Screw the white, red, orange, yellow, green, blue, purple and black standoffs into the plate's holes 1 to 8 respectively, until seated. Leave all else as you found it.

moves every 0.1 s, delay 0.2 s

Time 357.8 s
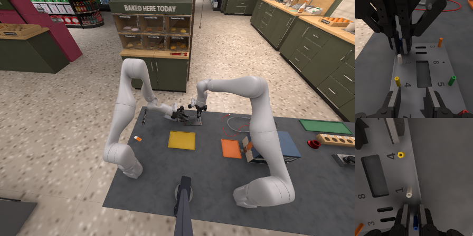C552 R546702413501600500513500599011e583581356 L522702407583556501501501400034e448580390

R506501507499497500500
R490500508
R481500504500498500500
R483499498501497500500
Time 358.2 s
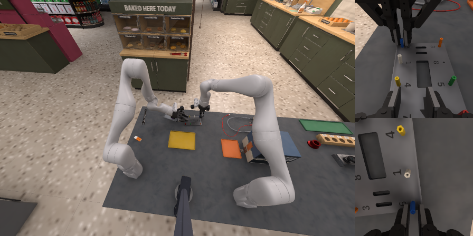C552 R552702413500600500510500600011e587581356 L522702407583556501501501400034e448580390

R495500492501497500500
R510501494501498500500
R518501498500498500500
R515501499
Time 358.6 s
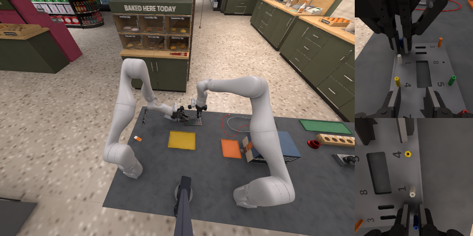C552 R546702413500600500506500600011e583582356 L522702407583556502501501400034e448580390

R506500500
hold
hold
R501500504
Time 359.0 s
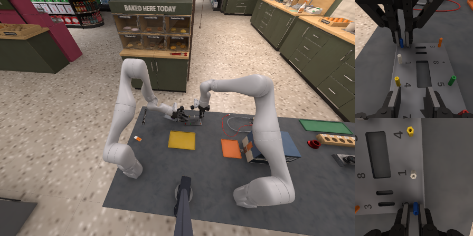C552 R551702412500600500504500600011e587580356 L522702407583556501501501400034e448580390

R500500507
R491500506
R482500503
R483499497
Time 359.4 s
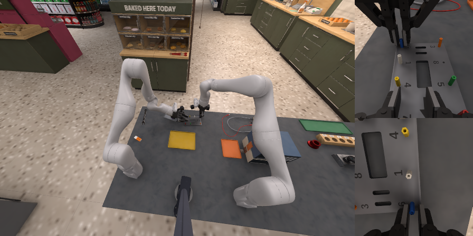C552 R551702414500600500504500600011e587581357 L522702407583556501501501400034e448580390

R494499492
R510500494
R519501499
R516502500
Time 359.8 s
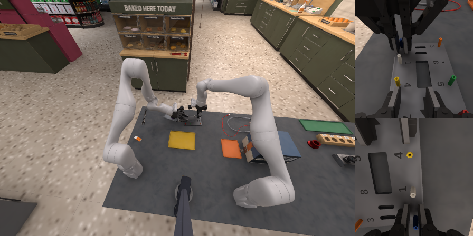C552 R546701413500600500504500600011e583581356 L522702407583556501501501400034e448580390

hold
R498499499
hold
hold
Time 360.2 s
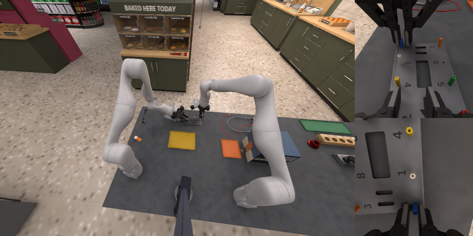C552 R551702412500600500504500600011e587580356 L522702407583556501501501400034e448580390

hold
R496499502500495500500
R493499503500491500489
R494499501500493500500
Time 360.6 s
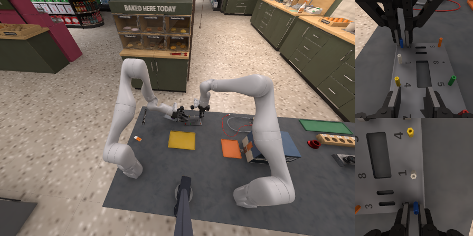C552 R551701412501600500503500600011e587580356 L522702407583556501501501400034e448580390

hold
hold
hold
hold
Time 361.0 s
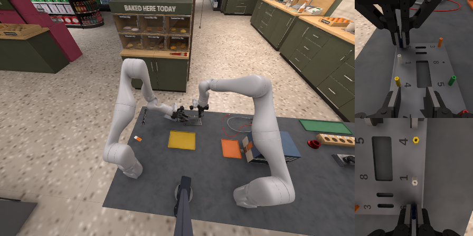C552 R550701413501600500495500600004e586581356 L522702407583556501501501400034e448580390

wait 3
R498499500
hold
hold
R499499500500509501500
R499499500500518501500
R498499500500520500500
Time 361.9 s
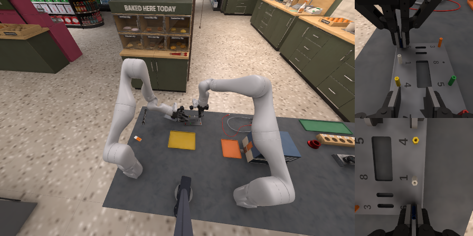C552 R550701413501600500495500600004e586581356 L522702407583556501501501400034e448580390

R498499500500520500500
R498499500500520500500
R499499500500520500500
R499499500500521500500
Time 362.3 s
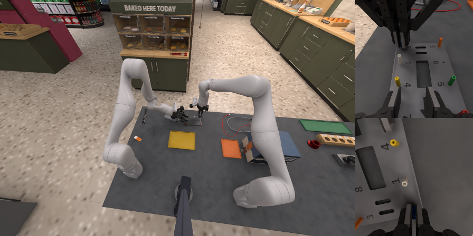C552 R550701413501600500524500597004e584580356 L522702407583556501501501400034e448580390

R499499500500520500500
R499499500500512500500
hold
hold
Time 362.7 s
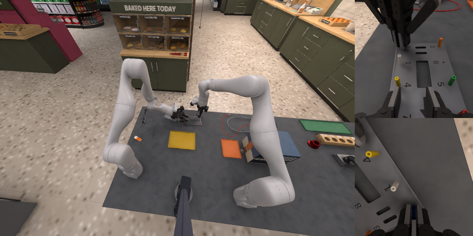C552 R549701413501600499552500585005e581580355 L522702407583556501501501400034e448580390

R499499500500500500510
R499499500500500500508
hold
hold
hold
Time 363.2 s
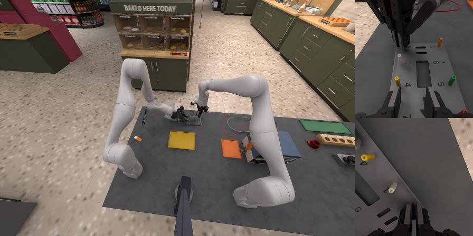C552 R549701413501600500555500584008e580580355 L522702407583556501501501400034e448580390

R502497500 L496511498
R501492500 L497508499e507501499
R501486500503501499500 L498501500
R502485497506503498503 L498493500500499502500
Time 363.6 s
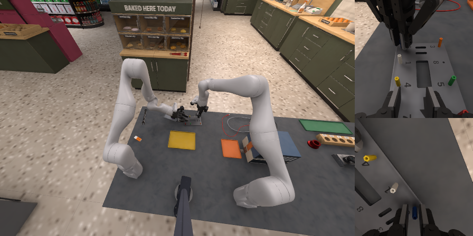C552 R549700413501600499555500584014e580579354 L522702407583556501501500400034e448580390

R502485495510504496503 L497483501500496502500
R504487493514505495503 L497477502499493501480
R504488492516505495500 L494483501498490502500
R506489491517505496500 L491490502498486502500
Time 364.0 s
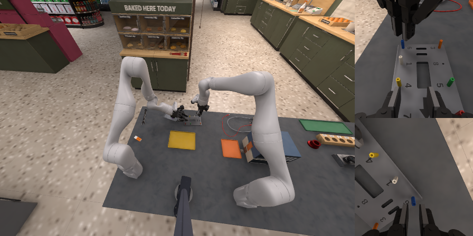C552 R550694412504600508558491581016e578571348 L521698407581558503504500400034e449575387

R505489491517503498500 L490492502498484501500
R505489491515501500500 L489495501498484502500
R505491491513499502500 L489496501498484502500
R505492491512497503500 L489497501498484501500
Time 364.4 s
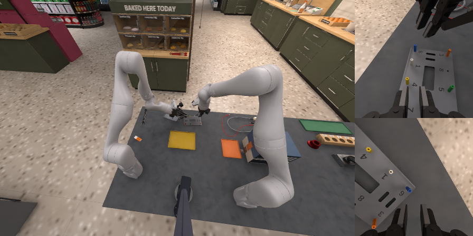C552 R552689408510594532562469572017e569558333 L517693408578560517524497403014e448567381

R505494491510496505500 L488497501498483501500
R504495492508494507500 L487497501498483501500
R506496492506493508500 L487499501497483501500
R505497491505491509500 L486501502497483502500
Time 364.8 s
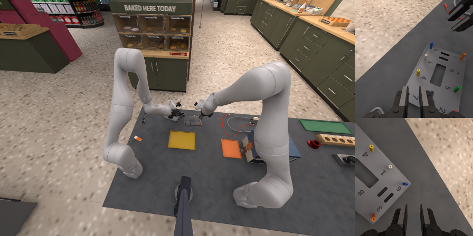C552 R554686405503587548562460568017e563552322 L512691408571562533547494412014e451563376

R506497492504490511500 L487501501498483502500
R506500492502490512500e543497513 L486502501498483502500e526495485
R506500494501490512500e548500515 L486503501498483503500
R505501493500490512500e552503516 L487503501498484503500
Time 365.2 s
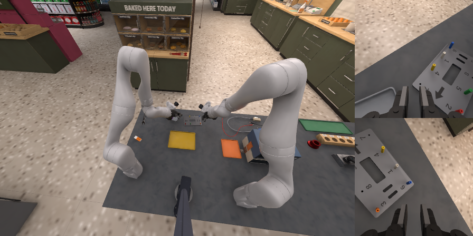C552 R556684401485583554558463572017e571549321 L506691409559565547568492427014e458560371

R506501494500490512500 L486505500499484503500
R506502494499491512500 L486505501500484504500
R506503495498492512500e553513515 L486506500499485504500
R506503495497491512500e550515514 L487506501500485504500
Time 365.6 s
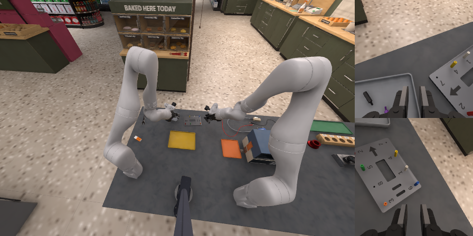C552 R559684398463577552553472580017e591549327 L500692409543569558584492446014e469559364

R506503496497491513500e539517515 L487506500501486504500
R507504495497491514500e534521517 L488506499501487503500
R508505494496491514500 L491504500501490502500
R508504495496491515500 L494503500501493502500
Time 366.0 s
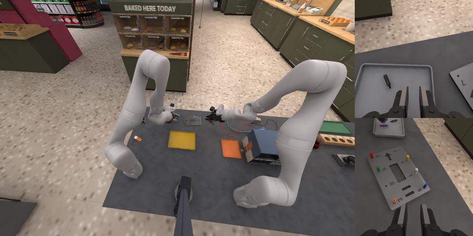C552 R560685395444571543546484587017e609555333 L493695409526571565594497466014e481560358

R506504496496493512500
R506504497497495509500 L500501500
hold
hold
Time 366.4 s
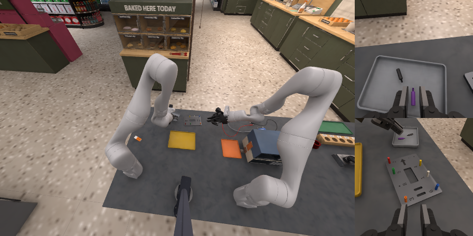C552 R563686392426560531538498593017e622564340 L490696409517571569597500477014e487562354

hold
hold
hold
hold
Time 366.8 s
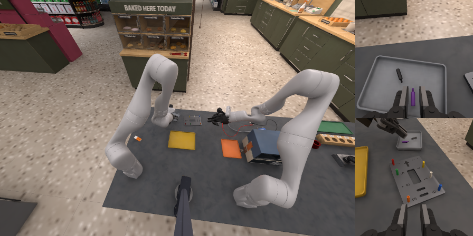C552 R564687392423557529535500594017e625567341 L491696409516571569597500477014e487562354

hold
R501501501
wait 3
L499504500500499500500
L499508500
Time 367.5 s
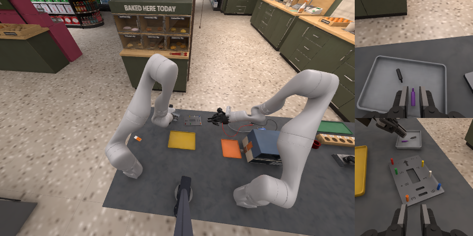C552 R564687392423557529535500594017e625568341 L491696409516571569597500477014e487562354

L500510500500499500500
L500509500
L500508500
L499506500
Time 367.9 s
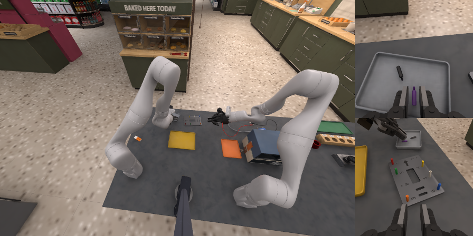C552 R564687392423557529535500594017e625568341 L490700409515571569598500478014e489565356

L500502500
L500501499
hold
L500500500500499501486
